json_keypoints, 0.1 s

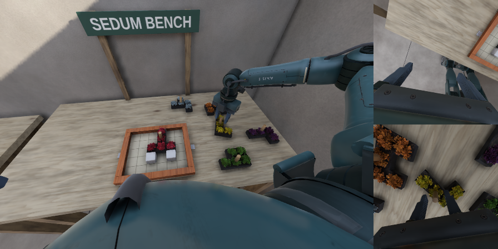R 456 -341 916, 0 0 -100, -89 -46 0, 41. L 310 361 1095, 0 0 -100, 0 -100 0, 110. Base. Head -20 48. Camera 103 -27 1357, 63 -23 -74, -34 -94 0
{"right": {"points": [456.1, -340.6, 1036.1, 482.6, -326.7, 916.0, 428.6, -354.8, 916.2]}, "left": {"points": [309.5, 361.1, 1215.0, 309.6, 296.1, 1095.0, 309.5, 426.1, 1095.0]}, "base": [0.0, 0.0, 0.000], "head": [-0.350, 0.836]}

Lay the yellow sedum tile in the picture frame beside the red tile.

{"right": {"points": [456.0, -339.1, 1030.1, 467.1, -332.6, 910.1, 444.6, -344.3, 910.1]}, "left": {"points": [309.6, 361.1, 1214.9, 309.7, 296.2, 1094.9, 309.6, 426.2, 1094.9]}, "head": [-0.348, 0.837]}
